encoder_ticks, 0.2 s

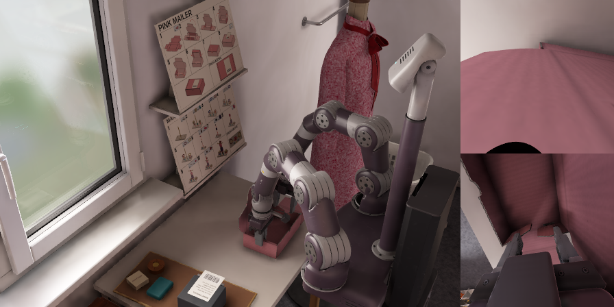R joints 13 13 66 75 16 28 -116, 402 -237 822, 1 13 -99, 100 -1 1, 62. L joints -34 35 38 83 0 24 35, 388 -32 810, 0 0 -100, 3 -100 0, 13. Torso joints 699. Base. Camera -304 1244 2151, 45 -70 -55, -84 -54 0
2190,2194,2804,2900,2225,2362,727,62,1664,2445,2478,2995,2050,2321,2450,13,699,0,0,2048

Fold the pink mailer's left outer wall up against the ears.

2190,2208,2806,2893,2224,2359,728,62,1658,2448,2472,2994,2007,2338,2493,0,698,0,0,2048
